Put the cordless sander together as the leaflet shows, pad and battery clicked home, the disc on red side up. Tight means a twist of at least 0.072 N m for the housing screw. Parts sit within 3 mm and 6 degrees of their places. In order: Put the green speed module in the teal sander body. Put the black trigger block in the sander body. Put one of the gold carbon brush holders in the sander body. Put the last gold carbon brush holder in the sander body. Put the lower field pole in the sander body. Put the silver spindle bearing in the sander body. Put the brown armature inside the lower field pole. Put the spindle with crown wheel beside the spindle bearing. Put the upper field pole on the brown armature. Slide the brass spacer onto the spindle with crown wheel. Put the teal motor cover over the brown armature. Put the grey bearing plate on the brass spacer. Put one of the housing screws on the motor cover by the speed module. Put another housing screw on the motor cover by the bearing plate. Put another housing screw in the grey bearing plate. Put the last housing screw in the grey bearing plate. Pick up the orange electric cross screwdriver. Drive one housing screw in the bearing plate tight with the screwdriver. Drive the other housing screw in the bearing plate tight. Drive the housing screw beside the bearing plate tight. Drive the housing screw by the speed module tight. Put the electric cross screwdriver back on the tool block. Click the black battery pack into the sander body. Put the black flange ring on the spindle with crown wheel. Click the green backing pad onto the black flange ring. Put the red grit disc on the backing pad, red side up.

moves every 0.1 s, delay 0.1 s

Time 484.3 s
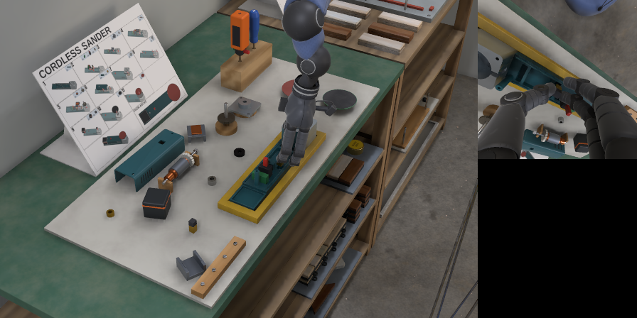C539 R528764586481598497501497400008t500486677i515520678m485514678e566631683

R501502499
hold
R501501499
hold
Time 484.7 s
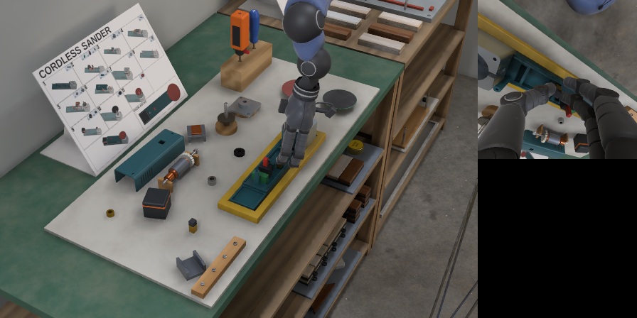C539 R528765586480598497501497400008t500486677i515520678m485514678e567632683

R502500499501500500500
R503500499
R503500499
R503499499
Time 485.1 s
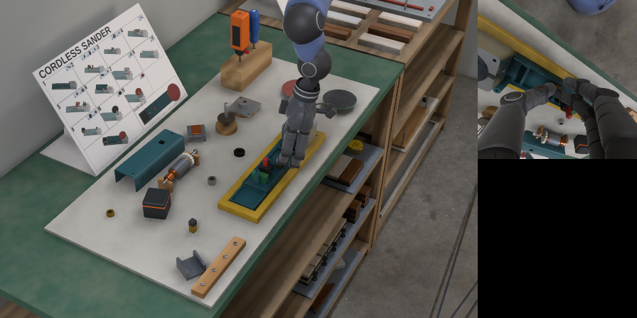C539 R529766586481598498501498400008t500486677i515520678m485514678e566632683

R501499499500500498500
R499500498501500495500
R497501498502500492500e485494487
R495501498503500490500
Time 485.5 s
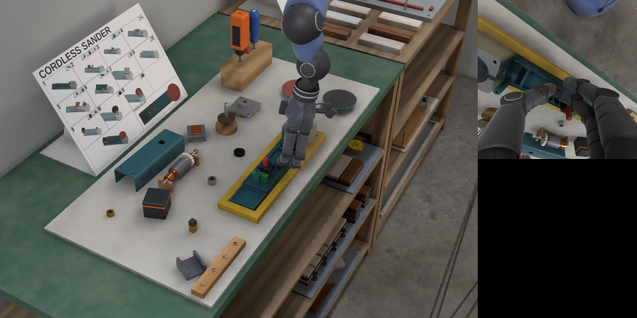C539 R529766586485599498501498400008t500486677i515520678m485514678e563631680

R495500497504500489500
R495501497504500489500
R497501498503500492500
R499501499501500496500
